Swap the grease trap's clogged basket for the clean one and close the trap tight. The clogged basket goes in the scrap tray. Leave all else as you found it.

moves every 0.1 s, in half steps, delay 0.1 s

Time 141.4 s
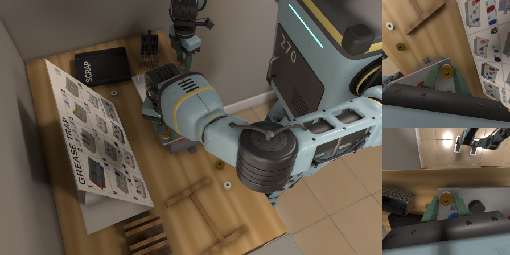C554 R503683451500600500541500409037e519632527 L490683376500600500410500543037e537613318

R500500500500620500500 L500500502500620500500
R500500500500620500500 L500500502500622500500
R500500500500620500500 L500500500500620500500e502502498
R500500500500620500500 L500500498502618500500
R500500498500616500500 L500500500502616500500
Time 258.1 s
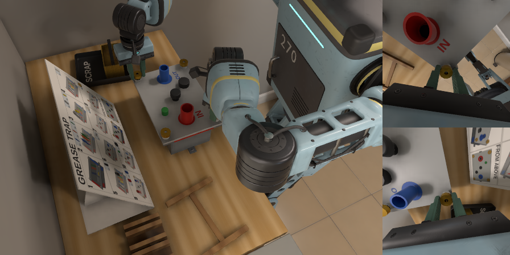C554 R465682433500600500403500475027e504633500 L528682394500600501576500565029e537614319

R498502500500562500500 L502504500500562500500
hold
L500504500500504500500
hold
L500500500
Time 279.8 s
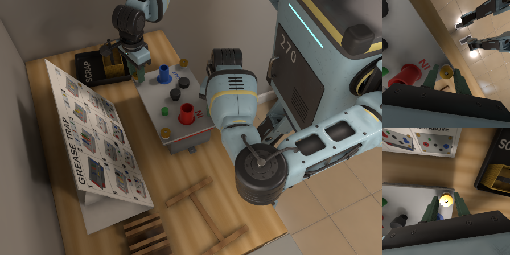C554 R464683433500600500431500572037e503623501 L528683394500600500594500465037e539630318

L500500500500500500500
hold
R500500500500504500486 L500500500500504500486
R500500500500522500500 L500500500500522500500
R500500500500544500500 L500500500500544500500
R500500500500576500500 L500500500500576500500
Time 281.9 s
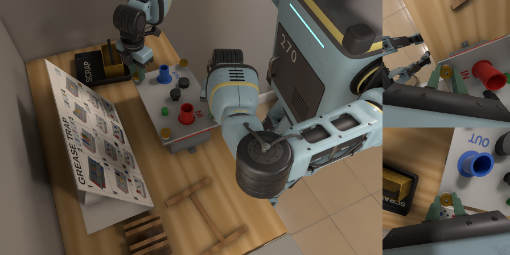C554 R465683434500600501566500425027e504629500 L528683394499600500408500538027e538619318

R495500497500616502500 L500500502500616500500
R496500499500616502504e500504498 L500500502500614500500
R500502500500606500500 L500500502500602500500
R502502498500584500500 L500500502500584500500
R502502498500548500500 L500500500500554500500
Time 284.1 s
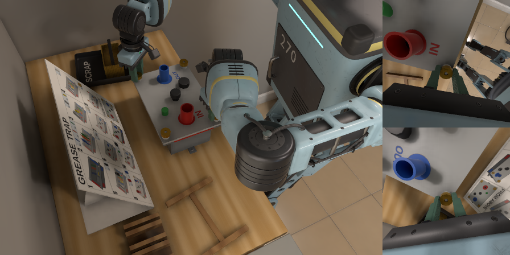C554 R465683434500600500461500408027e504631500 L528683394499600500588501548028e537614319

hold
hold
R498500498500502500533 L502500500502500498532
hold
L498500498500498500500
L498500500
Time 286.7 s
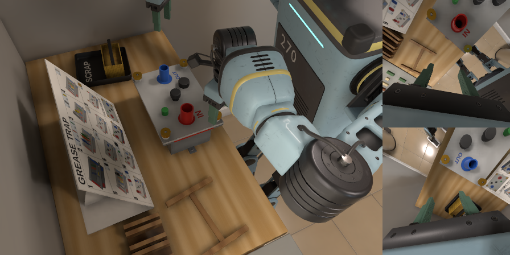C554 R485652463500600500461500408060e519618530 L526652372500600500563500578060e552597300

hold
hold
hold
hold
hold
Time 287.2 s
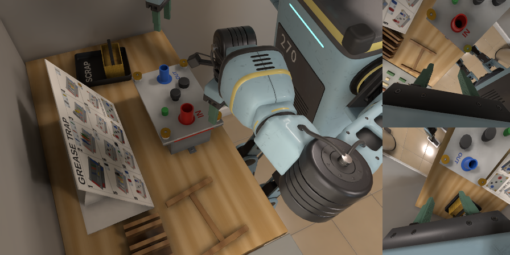C554 R485652463500600500460500408060e519618530 L526652372500600500563500578060e552596300

hold
hold
hold
hold
hold
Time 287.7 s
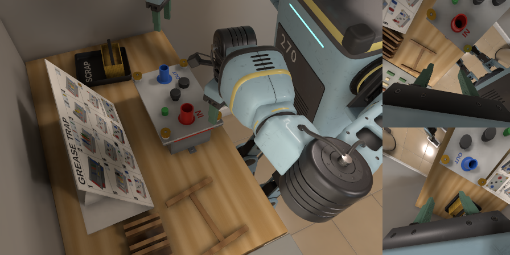C554 R485652463500600500460500408060e519618530 L526652372500600500563500578060e552596300

done
